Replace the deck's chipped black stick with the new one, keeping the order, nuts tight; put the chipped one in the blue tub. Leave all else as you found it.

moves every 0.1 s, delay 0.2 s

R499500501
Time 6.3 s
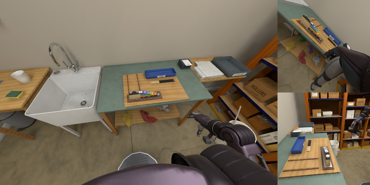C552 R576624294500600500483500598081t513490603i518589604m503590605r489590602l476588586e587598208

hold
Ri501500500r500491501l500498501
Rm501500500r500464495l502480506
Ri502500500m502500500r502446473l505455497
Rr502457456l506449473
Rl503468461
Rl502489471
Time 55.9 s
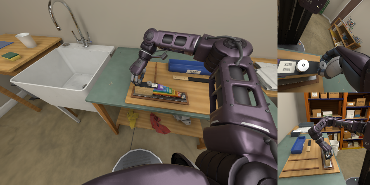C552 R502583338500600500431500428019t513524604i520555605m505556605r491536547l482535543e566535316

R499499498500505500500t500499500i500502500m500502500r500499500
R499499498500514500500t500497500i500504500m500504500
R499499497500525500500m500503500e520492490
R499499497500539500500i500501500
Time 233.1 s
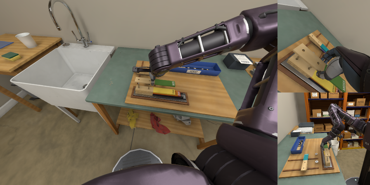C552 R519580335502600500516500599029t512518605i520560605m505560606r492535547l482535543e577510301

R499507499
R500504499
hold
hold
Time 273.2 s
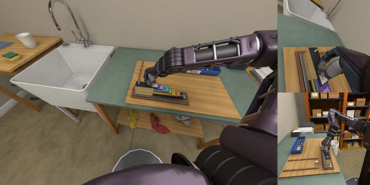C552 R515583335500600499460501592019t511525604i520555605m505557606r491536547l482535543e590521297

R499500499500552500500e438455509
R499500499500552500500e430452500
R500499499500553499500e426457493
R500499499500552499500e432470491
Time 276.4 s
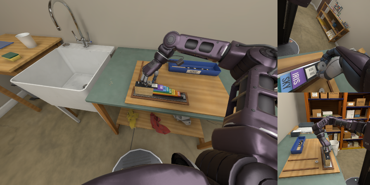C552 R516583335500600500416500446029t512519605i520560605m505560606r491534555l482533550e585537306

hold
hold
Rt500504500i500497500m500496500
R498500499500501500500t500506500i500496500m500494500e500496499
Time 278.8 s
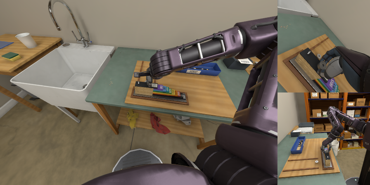C552 R515584335499600499508501600019t512524604i520556605m505556605r492535548l482535543e579516302

R501499500500558498500e426467493
R500499500501557499500e439484495
R500499500501539499500
R500499499
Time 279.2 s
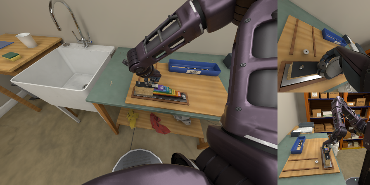C552 R516584336500600500580500560020t513523604i520556605m505555605r492536547l482535543e550498303

R500499499500503500500
hold
hold
R500499499499498499500t501512497i500495499m500495498
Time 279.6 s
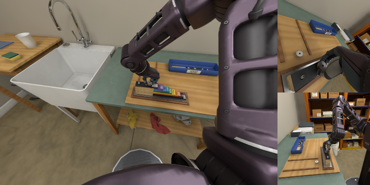C552 R516584336500600501592500539020t513523604i520556605m505555605r492536547l482535543e540497302

R500499499499496500500t501505499i500498499m500498499
R500498499500488500500t500499500i500501500m500501500
R500498499500478500500t500497500i500503500m500503500
R500499499500463500500i500503500m500503500e520492491
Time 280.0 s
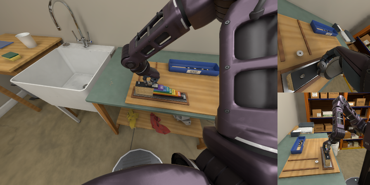C552 R516584336500600500590500543021t513522604i520556605m505555605r492536547l482535543e541497302

R499500499500451500500i500502500e538498493
R499499498500445500500i499500500e559514499
R499500498500443501500t500499500m500502500r500500501l500500501e577534503
R499500499500444501500i500501500r500500503l500499503e581550500
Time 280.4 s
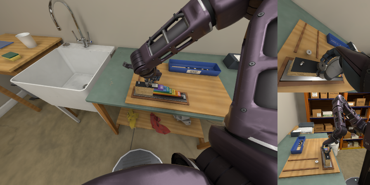C552 R516583336500600500551500586026t513520604i520559605m505558605r492536547l482535543e551495300

R499500500500444500500m500502500r500499503l500499502e575559494
R500500500501446500500m500501500r500500503e560553487
R500500500500448500500r500500502l500500501
R500500500500451500500r500500502
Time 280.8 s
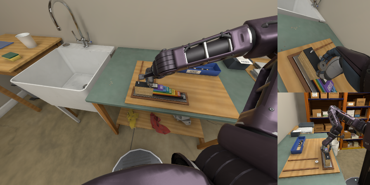C552 R515583335501600499471501596028t513519604i520559605m505560605r492535550l482534545e582514299

R499499500500456501500l501498503e514517494
R499499501500457501500r500500502e511527501
R499500501500456500500l501499502e505533508
R500500500500454500500r500500502l500500501
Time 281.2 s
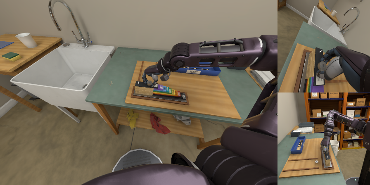C552 R516583335501600500416501555029t513519604i520560605m505560605r492535552l482533547e593525295

R499500499500450500500l500500501
R498500499500445500500l500500501
R498500499500443501500r500499501e469506526
R499501499500443501500e463493525
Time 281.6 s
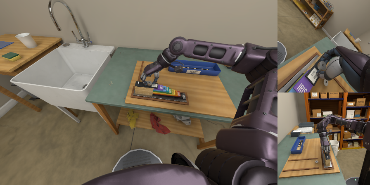C552 R516583336501600500403501477029t513519604i520560605m505560605r492535554l482532549e589537303

R499500499501460500500l500501501e470486517
R499499499501483500500
hold
hold
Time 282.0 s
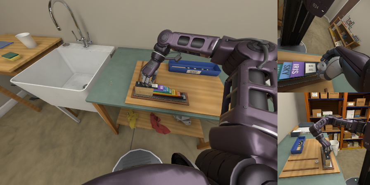C552 R516584335500600500430500429029t513519604i520560605m505560605r492534555l482532550e579535310

R499499499500500499500t500502500m500498500
Rt500504500i500497500m500495500e499495499
R498500499500502500500t500504500
R499500499500505500500t500504500i500497501m500496500
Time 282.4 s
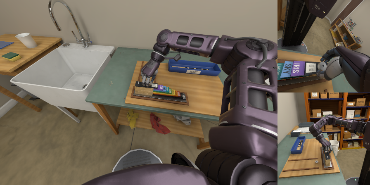C552 R516583335500600500431500428026t513520604i520559605m505558605r492534555l482533550e577533310

R500499499500512500500t500499500i500497501
R499499499501521500500t499500500i500499500m501500500e515496490
R499500499501536499500t500506499i500499499m500497499
R500500499500549500500t501511498i499497499m500495498r500500497l500500498e530490475
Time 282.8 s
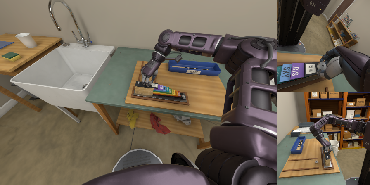C552 R516583336500600500422500437023t513521605i520556606m505556606r492534555l482533550e579533309

R500500498500554501500t502512497i499496499m500494498l501500498
R499499499500554500500t502513496i499494498m500493497
R499499499500548500500i499493498m500492497r500500498l501500498e508473481
R499499499501541500500r500500498
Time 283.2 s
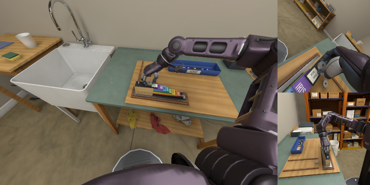C552 R516584336501600500400501503020t512524604i520556605m505556605r492534553l482533548e589529300

R499499498500537500500r500500498l500500498e496476490
R499499498499537500500r500500498l500500498e498493497
R499499499500539500500e500507504
R499499499501541500500t503512497r499500498l500500498e498515511
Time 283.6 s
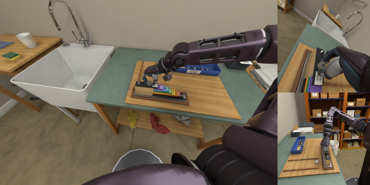C552 R516584336501600500419501558019t511524604i520556605m506555605r492534551l483533546e591517294

R499499499501547500500
R499499500500553500500
R499499499500557500500r500501499l500501499e455478522
R499499499500558500500e439461515
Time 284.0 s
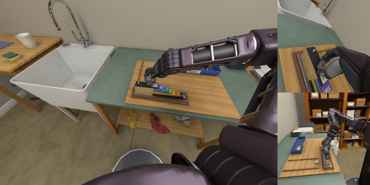C552 R515584335500600500469500595019t512524604i520556605m506555605r491534549l482533544e588520298

R499500499500557499500e428452505
R500499499500558498500e422455497
R501499499500559498500e424465492
R500499499500555499500r500501499l500501499e442484496
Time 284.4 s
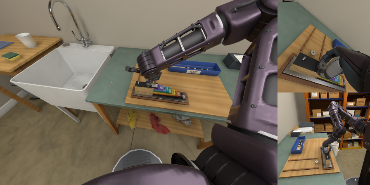C552 R515584336499600500550501587019t512524604i520556605m506555605r492535548l482534543e564506304

R500499499500537499500
R500499499500514500500
hold
hold
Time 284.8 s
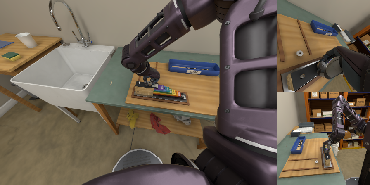C552 R516584335500600500592500539019t512523604i520555605m506554605r492536547l482535543e542498302

R500499499500499499500t502511497i500496499m499496498
R500499499500496499500t501504499i500498499m500498499
R499498499500488500500t500499500i500501500m500501500
R499498499500478500500t500497500i500503500m501503500
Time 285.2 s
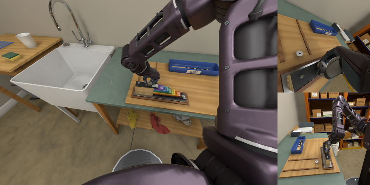C552 R516584336500600500592500540020t513523604i520555605m505554605r492536547l482535542e541498303

R499498499500463500500t499497500i500504500m500504500
R499499499500451500500i500503500
R499500498500444500500i499500500m500502500e558513497
R499500498500444500500t500499500i500500501m500502500r500498502l500499501e576535502
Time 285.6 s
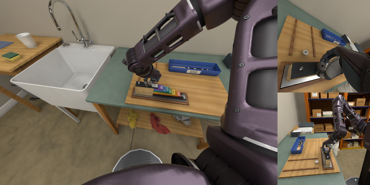C552 R516583336500600500559500581027t513519604i520559605m506558605r492536547l482535542e551496300

R500500499500443501500r500498505l500498504e583551499
R500500500500444501500r500499505e575559493
R500500500500446500500e559553488
R500500500500448500500r500500502l501500501
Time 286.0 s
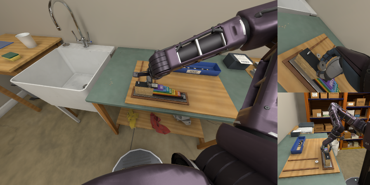C552 R515583335500600499490501600029t512519604i520559606m506560605r492534550l481533545e575508300

R499500500500451500500i500501499r500500502l501500501
R499500500500454501500l501500501e513518494
R499499501500456501500i500501500r500500502l500500501e509525501
R500499501501456501500l500500501
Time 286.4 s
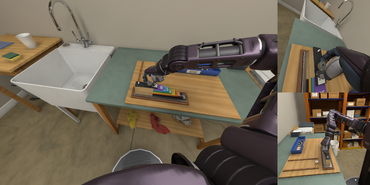C552 R516584335501600499420501560029t512518604i520560605m506560605r492534553l482533547e594525295

R500500500501455500500r500500502l500500501
R499500499500450500500l500500501
R498500499500446500500l500500501
R498500499500443500500l500500502e469509527
